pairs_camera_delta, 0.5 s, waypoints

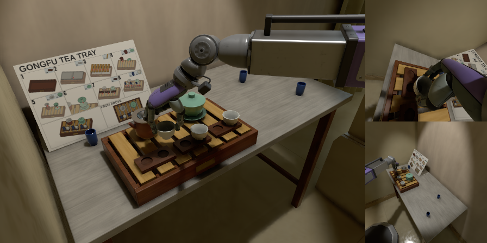R -48 15 686, 4 82 58, -100 7 -4, 44, tips 15 15 122, 24 74 123, 6 74 123, -8 29 64, -17 31 57. Base. Camera 575, -3 -82 -58

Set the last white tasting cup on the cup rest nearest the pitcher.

position x=-11 y=+43 z=+16 rotation rx=-0.3 ry=-0.2 rz=+0.3 grip=-15 thumb thumb_x=+0 thumb_y=+12 thumb_z=-2 index index_x=+0 index_y=-6 index_z=-1 middle middle_x=+0 middle_y=-7 middle_z=-2 ring ring_x=+0 ring_y=+0 ring_z=-2 little little_x=+1 little_y=+0 little_z=+1 | base forward=+0 left=+0 turn_left=+0.0
